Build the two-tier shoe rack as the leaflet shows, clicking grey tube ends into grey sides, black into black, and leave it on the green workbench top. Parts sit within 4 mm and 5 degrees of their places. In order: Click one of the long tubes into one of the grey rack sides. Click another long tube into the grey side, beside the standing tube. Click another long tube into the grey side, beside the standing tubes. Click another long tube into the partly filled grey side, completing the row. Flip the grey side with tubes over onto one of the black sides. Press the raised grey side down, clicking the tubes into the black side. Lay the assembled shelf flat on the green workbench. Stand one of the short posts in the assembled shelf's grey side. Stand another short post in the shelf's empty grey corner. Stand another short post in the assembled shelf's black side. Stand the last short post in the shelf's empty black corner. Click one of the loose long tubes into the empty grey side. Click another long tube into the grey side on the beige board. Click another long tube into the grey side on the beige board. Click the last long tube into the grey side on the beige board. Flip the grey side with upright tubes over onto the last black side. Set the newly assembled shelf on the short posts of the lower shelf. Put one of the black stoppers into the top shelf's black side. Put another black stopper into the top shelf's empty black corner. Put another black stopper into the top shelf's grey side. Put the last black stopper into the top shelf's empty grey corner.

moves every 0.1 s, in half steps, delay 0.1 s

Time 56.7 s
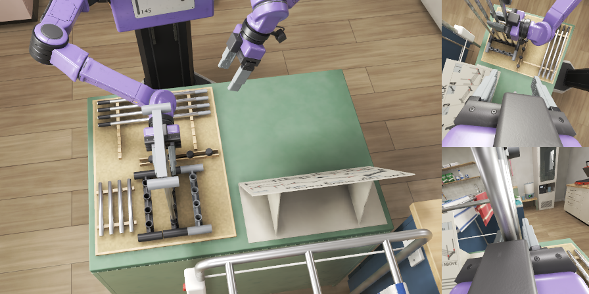C562 R464781382513500401401500487030e383751465 L504747433458587473471516595074e556737517

R499496511
R496488527
R493470556
R488454590
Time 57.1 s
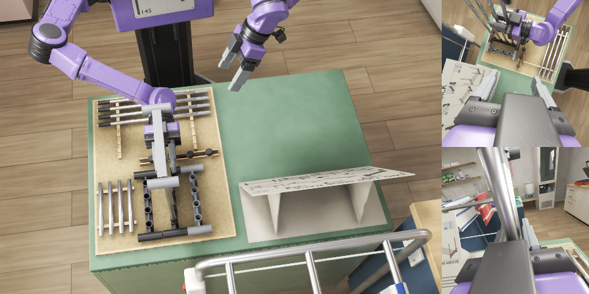C562 R463779386514500401401500486030e381750465 L504747433458587473471515595074e556737517

R486438620e447474517
R483426636500500500500
R484414628506498501470
R487402605518492504500
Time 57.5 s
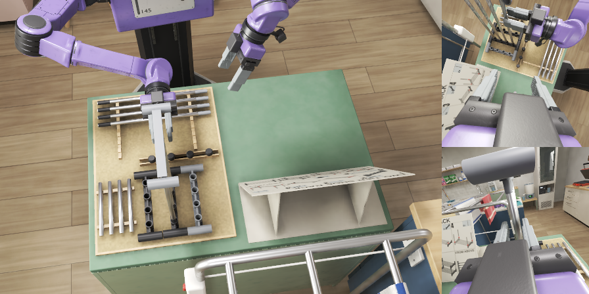C562 R461767407515501401401500485018e372745469 L504747433458587473471515595074e556736517

R491384569532488507500
R495368538546482511500e448436552
R500364509552478512500e466446543
R506374483550476511500e489460528
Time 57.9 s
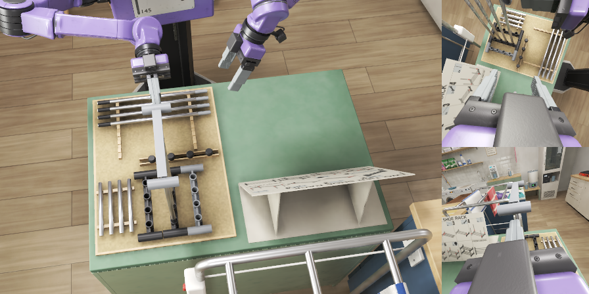C562 R459747416522524406403498477000e364734477 L504747433458587473471516595074e556737517

R510404447541480507500e516476508
R515442405527486504500e540496486
R517478373e554514471
R517504355e565524463
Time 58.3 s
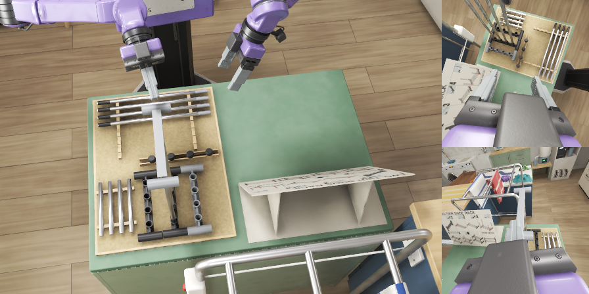C562 R462733403530543415405500467000e369731476 L504747433459587473471516595074e556737517

R515520367500500500500e561528465
R510528398
R506532436
R503528470
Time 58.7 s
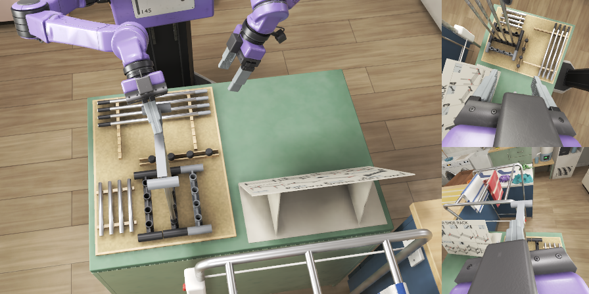C562 R464737384530544415406501467000e378736471 L504747433459587473471516595074e556736517

R500522491
hold
hold
hold
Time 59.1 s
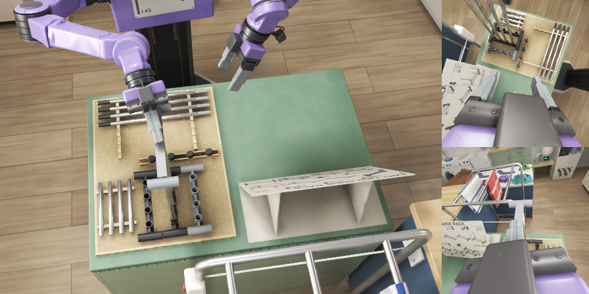C562 R464740382530543415406501467000e378737471 L504747433459587473471516595074e556736517

hold
R499512497502500501500
R500524496
R501532494504500502500
R501538494
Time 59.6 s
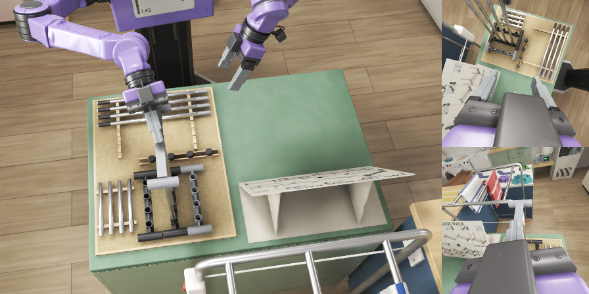C562 R464740383530542414405501467000e377737471 L504746434459587473471516594074e556736517

R503540490
R502536487
R501518489505500503500
R501500494505500503500e505502498
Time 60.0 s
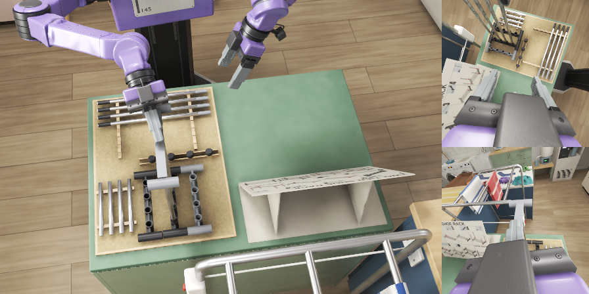C562 R464740383530542414406501467000e377737471 L504746434459587473471516594074e556737517

R501498494504500502500e505500498
R502496496
hold
hold
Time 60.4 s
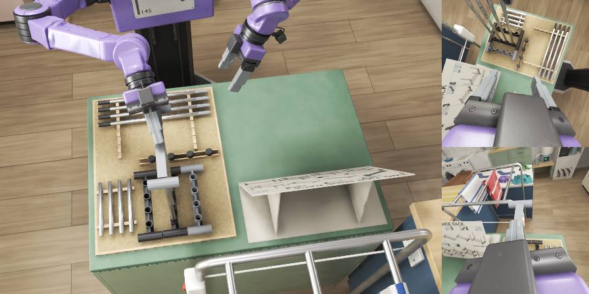C562 R464740382530543415406500467000e378737470 L504747433458587473471515595074e556736517

R499498502
R500498500
R499492506
R497480521
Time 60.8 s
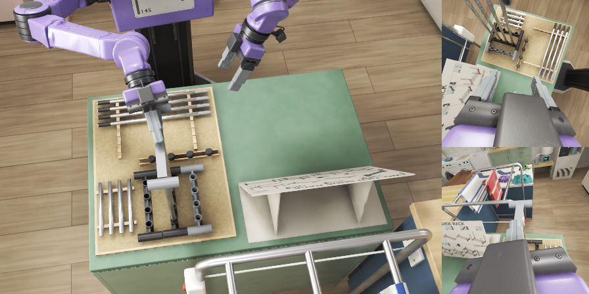C562 R464740382530543415406500467000e378737471 L504747433459587473471516595074e556736517

R493470552
R488466583e460478523
R483472616e446476529
R481484635e439478535
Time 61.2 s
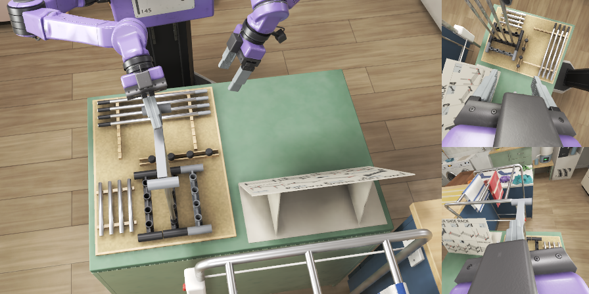C562 R463734395530543415406500467000e372733474 L504747433458587473471515595074e556736517

R483506632494504499500e441484534
R486534611486508497530e452494526
R489572573471514495500e470510508
R492604539461518492500e490524488
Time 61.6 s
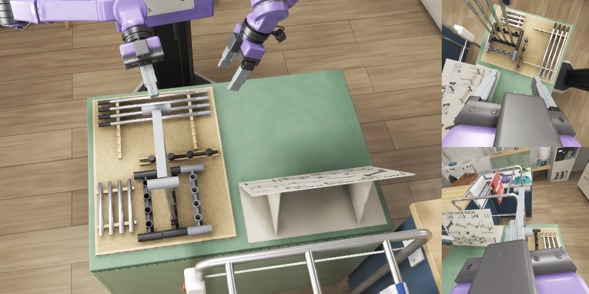C562 R459738415527535410404499471030e363732478 L504747433459587473471516595074e556737517

R497630510454522489500e516542468
R501638494452522488500e541556453
R505638476459518489500
R508632457470512494500
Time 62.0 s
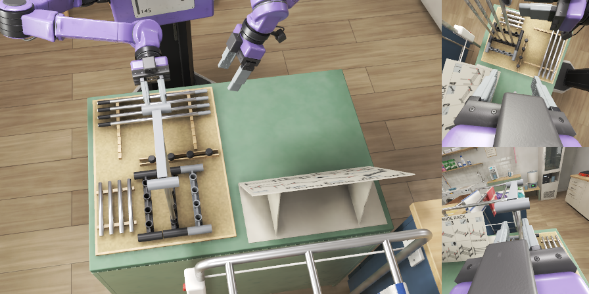C562 R459761414517508402401500483030e367740472 L504747433459587473471516595074e556737517

R510618434482506496500
R510600416
R511570403
R511544399
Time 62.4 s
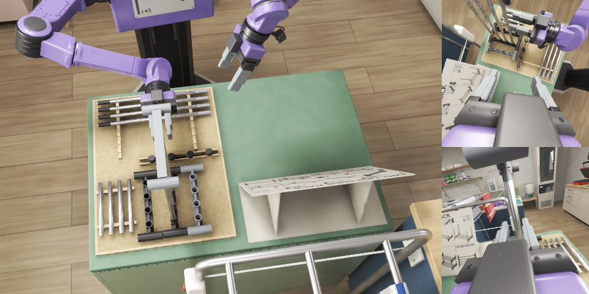C562 R461779401514500401401501486030e376749466 L504747433459587473471516595074e556736517

R512518401
R511506408
R511498427
R505498449
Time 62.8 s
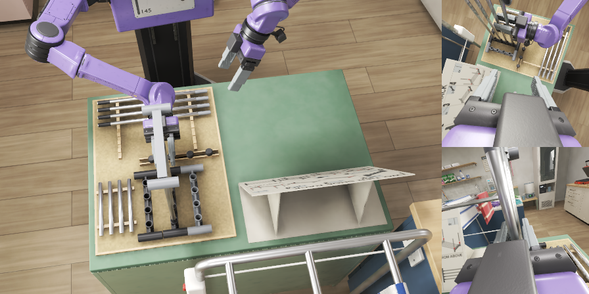C562 R464782385514500401401500486030e382750465 L504747433459587473471516595074e556736517

R502498472
R499498488502500501470
hold
hold
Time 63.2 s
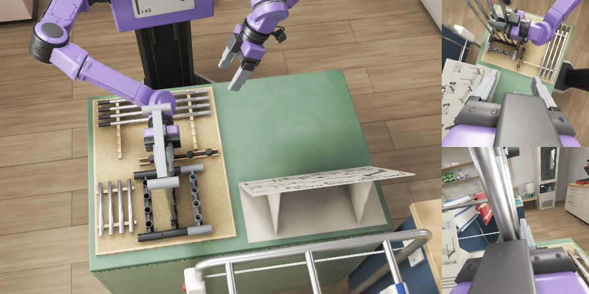C562 R464781382514500401401500486016e383750465 L504747433459587473471516595074e556737517

hold
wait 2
R500488500
R502476501
R502452501499500502500
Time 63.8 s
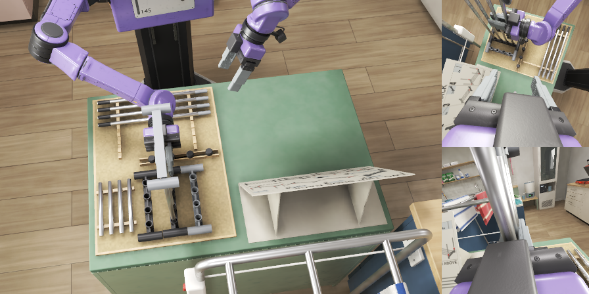C562 R464780382514501401401500486016e383749465 L504747433458587473471515595074e556737517

R503438504498500504500e489476508
R505436512497500514500
R510450520495502529500
R518474531491504547500
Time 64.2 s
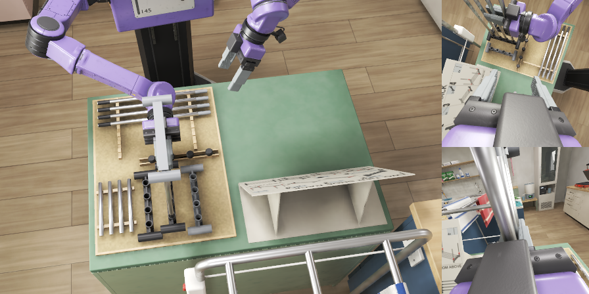C562 R465771383514501401401493486016e382744467 L504747433458587473471515595074e556736517

R527496540490506562500
R535514548490506571500
R536520549490506575500
R539524552489504577500
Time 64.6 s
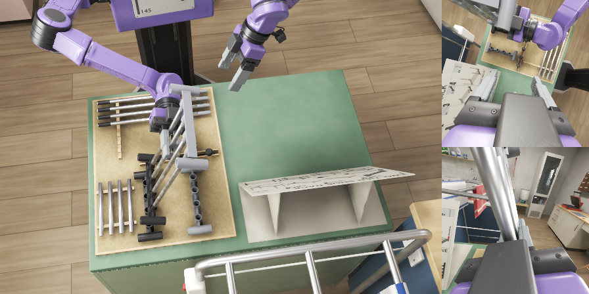C562 R470772391511499401412454491016e390739468 L504747433458587473471515595074e556736517

R542526556491502578500e556484509
R549530559492500576500 L494504495500502504500
R554532562492498576500 L488512488500504509500
R567534568492494576500 L473538473506508516500
